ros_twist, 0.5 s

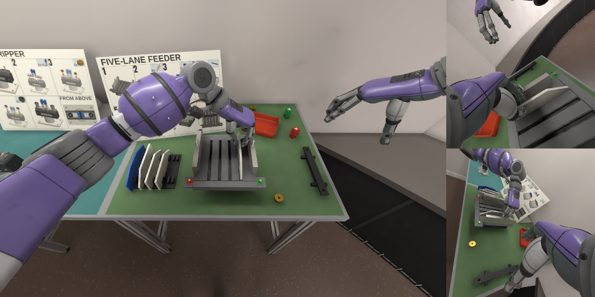R 445 -304 236, 0 0 -100, 65 76 0, 96, tips 15 -12 123, 21 106 124, 4 106 125, -13 107 122. L 510 -51 119, -3 -3 -100, 1 100 -3, 1, tips 15 -38 124, 24 -54 125, 6 -54 125, -11 -43 56. Base. Head 0 50. Camera 158 0 503, 64 0 -76, 0 -100 0

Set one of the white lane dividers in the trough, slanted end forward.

right_twist: {linear: {x: 0.000, y: 0.000, z: 0.000}, angular: {x: 0.00, y: 0.00, z: 0.00}}
right_gripper: {position: 0.096}
right_thumb: {thumb_x: 0.000, thumb_y: 0.000, thumb_z: 0.000}
right_index: {index_x: 0.000, index_y: 0.000, index_z: 0.000}
right_middle: {middle_x: 0.000, middle_y: 0.000, middle_z: 0.000}
right_ring: {ring_x: 0.000, ring_y: 0.000, ring_z: 0.000}
left_twist: {linear: {x: -0.001, y: 0.000, z: 0.001}, angular: {x: 0.00, y: 0.00, z: 0.00}}
left_gripper: {position: 0.008}
left_thumb: {thumb_x: -0.001, thumb_y: 0.027, thumb_z: 0.007}
left_index: {index_x: 0.002, index_y: -0.018, index_z: 0.004}
left_middle: {middle_x: 0.001, middle_y: -0.017, middle_z: 0.004}
left_ring: {ring_x: 0.000, ring_y: 0.000, ring_z: 0.000}
cmd_vel: {linear: {x: 0.000, y: 0.000}, angular: {z: 0.000}}
head: {pan: 0.00, tilt: 0.00}
